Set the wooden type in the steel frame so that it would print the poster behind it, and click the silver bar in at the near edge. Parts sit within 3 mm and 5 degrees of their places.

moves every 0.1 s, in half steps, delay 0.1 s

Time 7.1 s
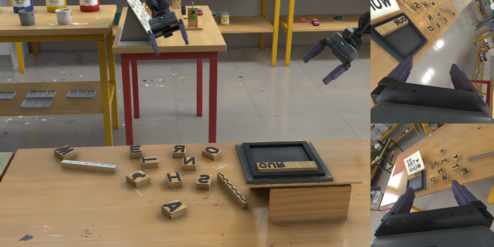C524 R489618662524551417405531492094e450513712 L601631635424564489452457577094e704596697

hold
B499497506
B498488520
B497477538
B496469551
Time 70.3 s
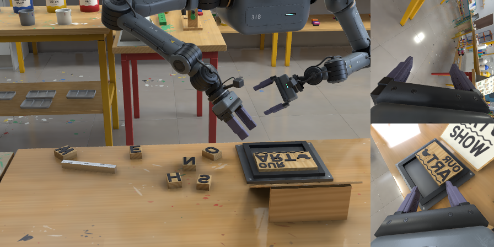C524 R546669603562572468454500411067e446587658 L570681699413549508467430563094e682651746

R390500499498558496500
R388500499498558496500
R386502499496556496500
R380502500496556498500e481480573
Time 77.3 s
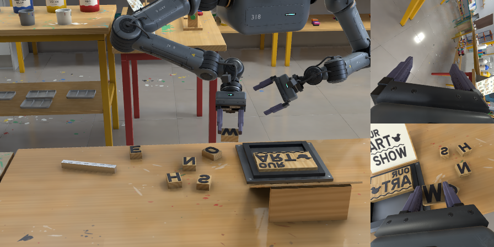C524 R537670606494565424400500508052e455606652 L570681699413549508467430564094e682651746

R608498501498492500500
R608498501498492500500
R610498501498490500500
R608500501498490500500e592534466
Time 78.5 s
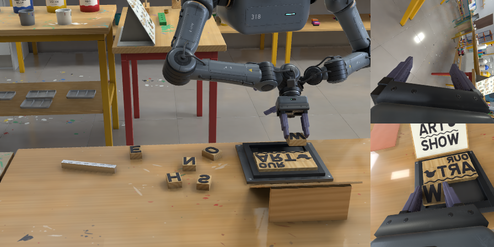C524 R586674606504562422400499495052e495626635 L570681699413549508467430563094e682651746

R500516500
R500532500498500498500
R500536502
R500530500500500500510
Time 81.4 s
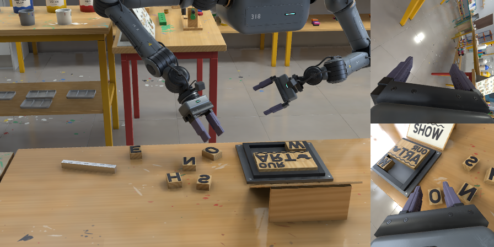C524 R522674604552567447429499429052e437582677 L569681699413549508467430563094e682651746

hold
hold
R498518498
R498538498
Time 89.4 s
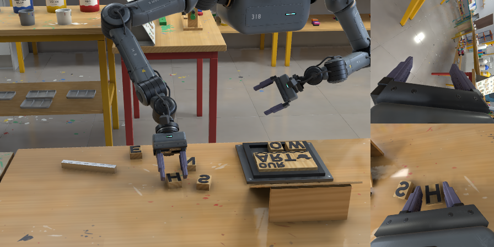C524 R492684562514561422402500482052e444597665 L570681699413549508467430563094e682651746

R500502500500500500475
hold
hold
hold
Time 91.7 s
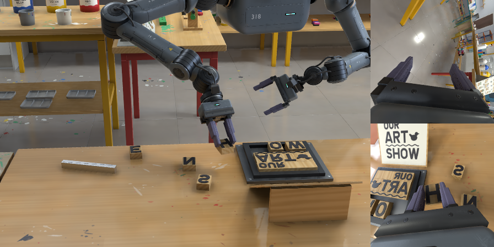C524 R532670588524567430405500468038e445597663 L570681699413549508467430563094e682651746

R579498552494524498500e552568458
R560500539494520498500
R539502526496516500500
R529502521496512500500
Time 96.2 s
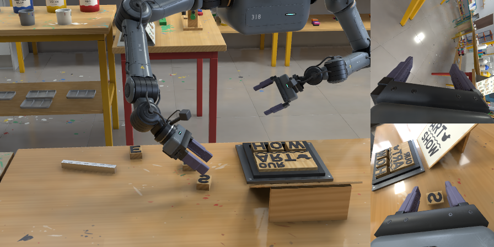C524 R515674561578561487483500401063e460587641 L570681699413549508467430564094e682651746

hold
hold
R500520500
R500540500
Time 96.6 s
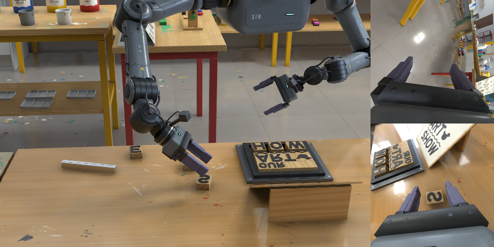C524 R515675561578561486483500402063e460588641 L570681699413549508467430564094e682651746

R502546500
R500538500
R500522500
R498508500
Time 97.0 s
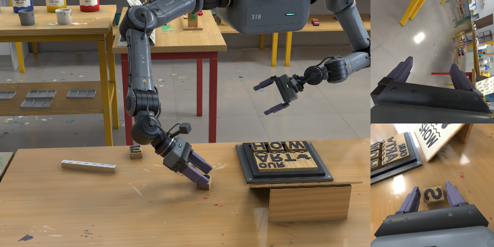C524 R515684561578561486483500402063e464593639 L570681699413549508467430563094e682651746

hold
R500500500500500502475
hold
hold
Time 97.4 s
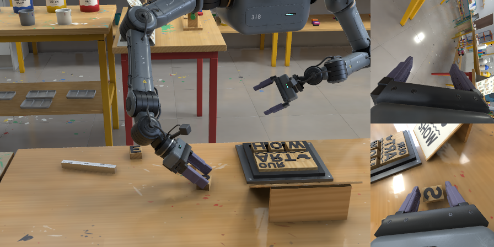C524 R515684561577562486483500402063e464594639 L570681699413549508467430563094e682651746

R500500500
hold
hold
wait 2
R500468500
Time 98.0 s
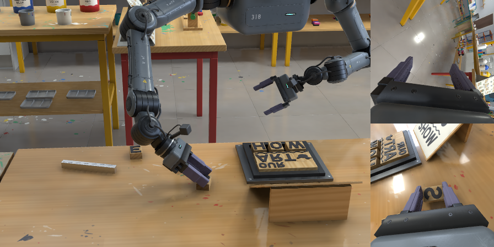C524 R515684561577562486483500402049e464594639 L570681699413549508467430563094e682651746

R504438506
R519436527500506498500
R541452556500512496500
R556472577500514494500
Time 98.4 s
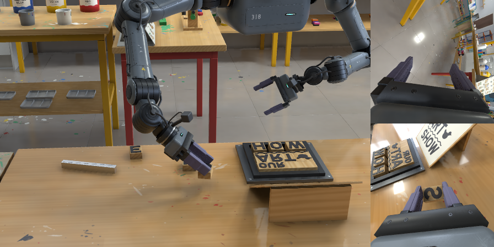C524 R517674563577562485480500402049e458587643 L570681699413549508467430564094e682651746

R562488583500510496500
R566496585500502496500
R566496585500492498500
R562496585500480502500
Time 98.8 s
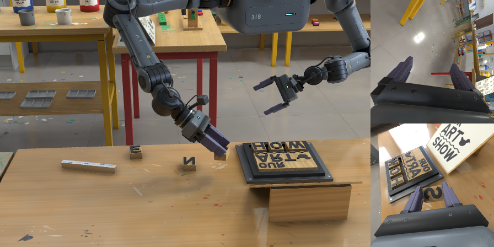C524 R530670581578559479474500404049e448585654 L570681699413549508467430563094e682651746

R560496585500472504500
R558500579502466504500
R553506572502466504500
R536518548500476502500
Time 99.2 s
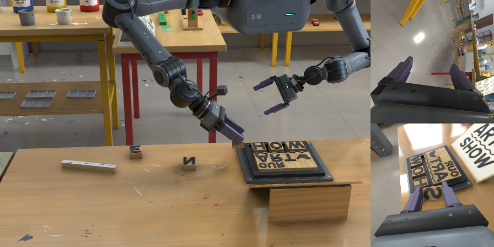C524 R542670598579561491489500401049e448584655 L570681699413549508467430563094e682651746

R517526525500488502500
R507520512
hold
hold
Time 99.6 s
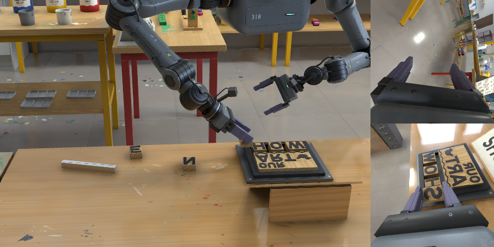C524 R549674607578562503504500400049e451586651 L570681699413549508467430563094e682651746

hold
hold
R500514498500498498500
R504528498
R514522499
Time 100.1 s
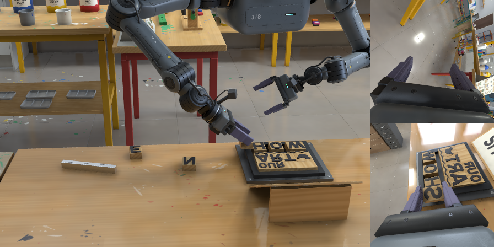C524 R549676607578562504505500400049e452586650 L570681699413549508467430563094e682651746

R524508501
R528502501
R526500501
R526500501
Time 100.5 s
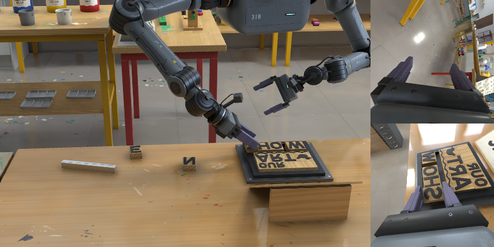C524 R554678607578562504505500400049e455588647 L570681699413549508467430563094e682651746

R524500503
R514500501
R504502502
R502506500
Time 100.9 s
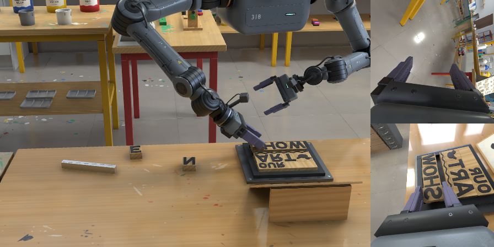C524 R558678607578562504505500400049e457589645 L570681699413549508467430564094e682651746

R502510500
R502512500
R500512500
R500508500
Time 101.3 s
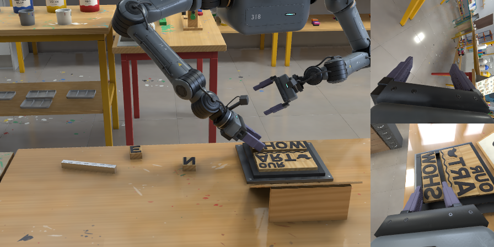C524 R558681607578562504505500400049e457589644 L570681699413549508467430563094e682651746

R500506500
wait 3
R500502502500500500510
R500502502500500500506
hold
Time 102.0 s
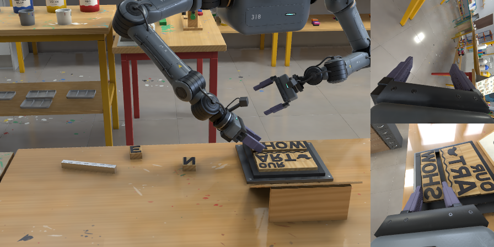C524 R558682607578562504505500400049e458590644 L570681699413549508467430564094e682651746

hold
hold
hold
hold
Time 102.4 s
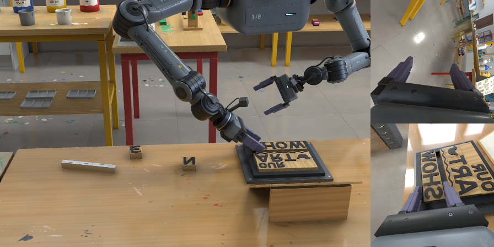C524 R558682607578562504505500400055e458590644 L570681699413549508467430563094e682651746

hold
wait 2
R500468498
R492438496500506500476
R465438490500526504500
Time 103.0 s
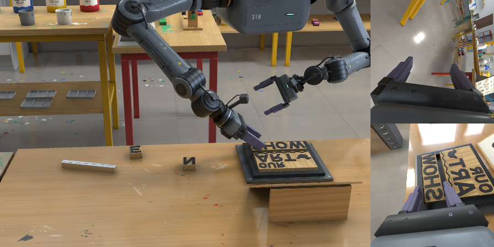C524 R558679607579562504505500400055e457589645 L570681699413549508467430563094e682651746

R437456487502546506500
R423476486502556506500
R423492484500558506500
R423500482502558506500
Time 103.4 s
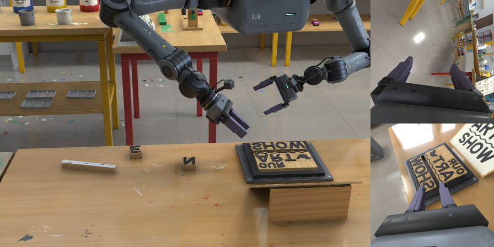C524 R544669604572565477469500405031e445585660 L570681699413549508467430563094e682651746

R423500482502560506500
R421500484502560506500
R419502484504558504500
R419502484504558504500
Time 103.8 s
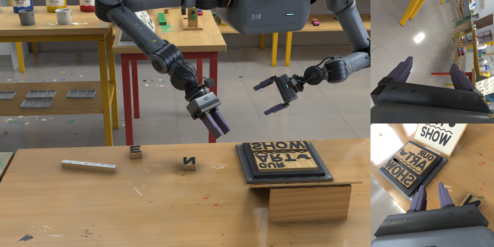C524 R527669600552569450431500428031e438584674 L570681699413549508467430563094e682651746

R421500484504558504500
R421500484506558504500
R419500486506558504500e497502516
R419502486506558502500e498504508
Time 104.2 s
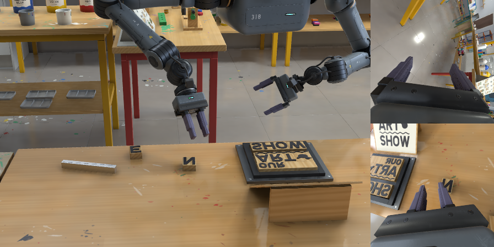C524 R509669597524572435406500465031e436583681 L570681699413549508467430563094e682651746

R419502486506558502500e502502494
R419500486508560502500
R417502488508560502500
R417500486506558500500
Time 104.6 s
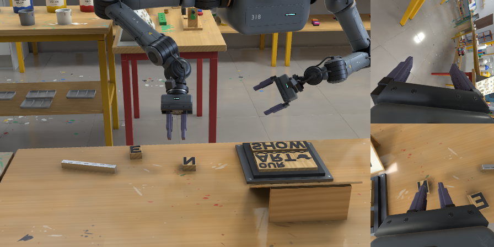C524 R490669594494576435400501510031e436583681 L570681699413549508467430563094e682651746

R419502488506558500500
R419502490508560500500
R419500488508560498500
R419500488506560498500
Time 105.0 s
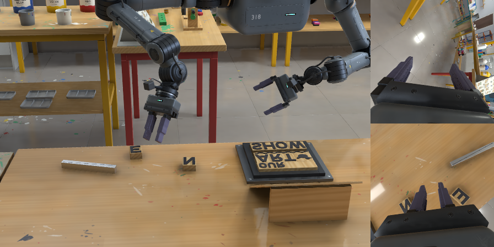C524 R472669592468579447415501552031e439583672 L570681699413549508467430563094e682651746

R420502492506558496500e524490451
R420502492508558496500e524492455
R419498490506560496500e524494455
R422502494506560496500
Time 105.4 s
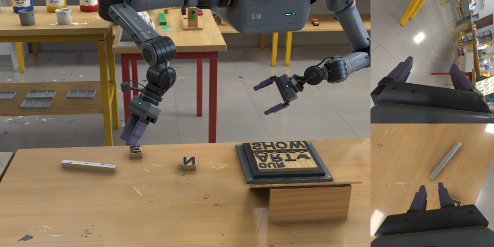C524 R454669590452582468446501584031e443582663 L570681699413549508467430563094e682651746

R424500492504560494500
R424502494502560494500
R424502494502558494500
R428506491502556494500
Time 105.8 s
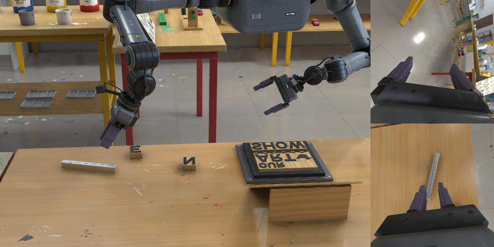C524 R437670588447585493489501599031e448582654 L570681699413549508467430563094e682651746

R434512491500550496500
R456524494500534498500
R480530499500516498500
R494522500
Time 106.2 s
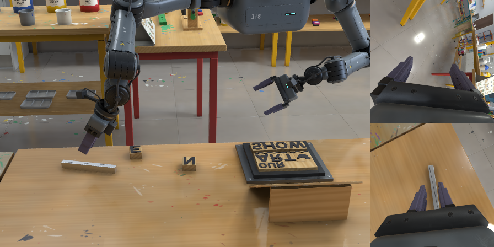C524 R425674586451586510521500598031e456584645 L570681699413549508467430564094e682651746

hold
hold
R500498500
hold
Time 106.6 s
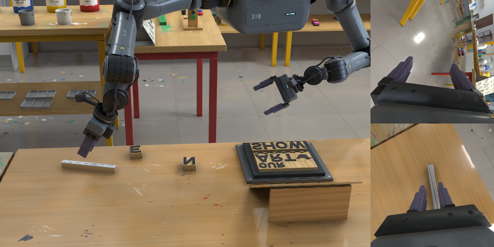C524 R425676586451587511521500598031e457585644 L570681699413549508467430563094e682651746

R500504500
R500518500
R500534502
R500542502
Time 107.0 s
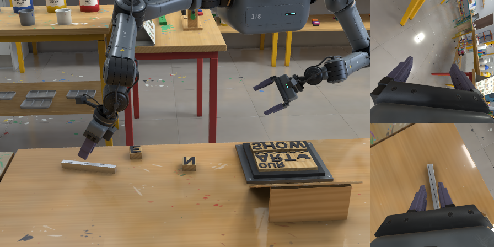C524 R425678587451587511521500598031e457586644 L570681699413549508467430564094e682651746

R502538500
R500522498e508506494
Re504496496
hold
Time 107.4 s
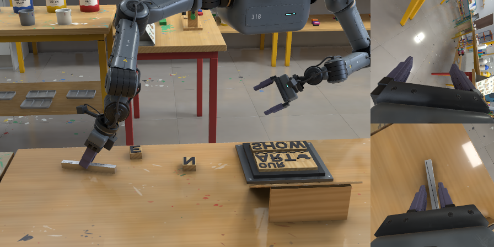C524 R425685587451587511521500598031e459589642 L570681699413549508467430563094e682651746

R502500500500500500469
hold
hold
hold
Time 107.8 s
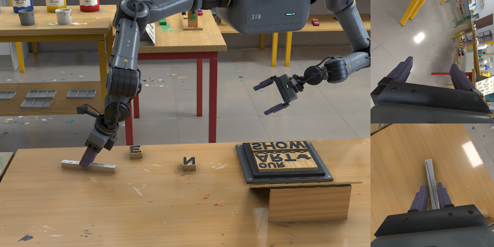C524 R425685587451587511521500598021e459589642 L570681699413549508467430563094e682651746

hold
hold
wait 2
R500468500
R506438502500496500500
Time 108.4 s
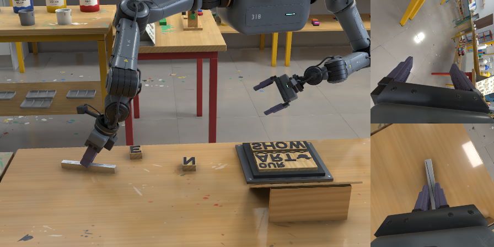C524 R425684587451587511521500598017e459589642 L570681699413549508467430563094e682651746

R532436504500476500500
R563452511500456500500
R583474516500446500500
R589492516500442500500
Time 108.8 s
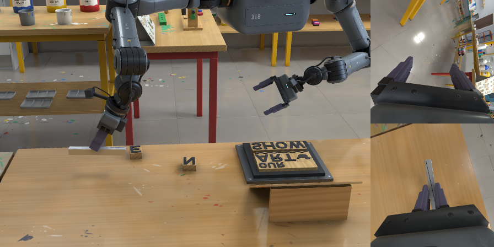C524 R434672588450586499498500600017e451582650 L570681699413549508467430563094e682651746

R589498514500442500500
R587500514500442500500
R587500514502442498500
R587500516502442498500
